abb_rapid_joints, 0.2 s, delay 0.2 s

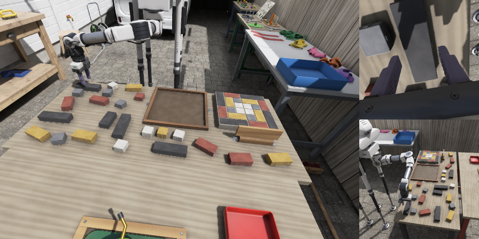R joints -7 102 101 100 80 77 -1, 621 -348 867, -1 0 -100, -100 -1 1, 56. Torso joints 615. Base. Camera 1476 270 1405, -74 -3 -68, -9 99 6
MoveAbsJ [-6.7,101.6,100.6,100.0,79.7,77.5,-1.4], vmax, fine, tool0;
g_MoveTo 56.0;
Set_torso [614.6];
Set_base [0.0,0.0,0.0];

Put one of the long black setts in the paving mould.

MoveAbsJ [-5.9,99.4,103.0,99.6,82.1,75.3,-1.6], vmax, fine, tool0;
